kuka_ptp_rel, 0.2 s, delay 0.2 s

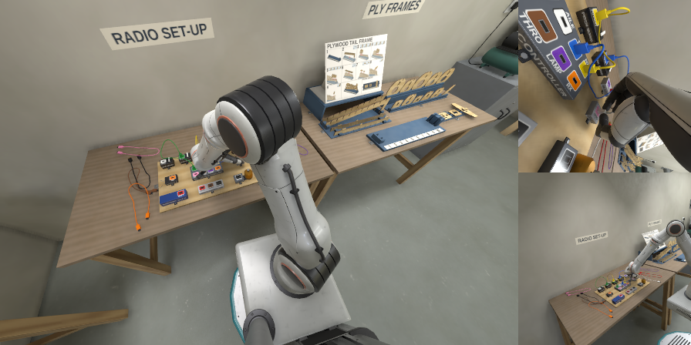R joints -30 23 120 111 -55 -89, 601 85 41, 7 -67 -74, 99 11 0, 0, tips 24 50 154, 26 80 156, 9 62 104, -14 57 94, -30 55 84. Torso joints 508. Base. Camera 12 139 714, 57 -15 -81, -25 -97 0

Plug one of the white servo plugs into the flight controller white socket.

SET_thumb({thumb_x 0.7, thumb_y 6.8, thumb_z -4.3})
SET_index({index_x 1.2, index_y -5.0, index_z -3.3})
SET_middle({middle_x 0.0, middle_y 0.2, middle_z -1.9})
SET_ring({ring_x 0.1, ring_y -0.1, ring_z -2.3})
SET_little({little_x 0.2, little_y 1.0, little_z -2.2})
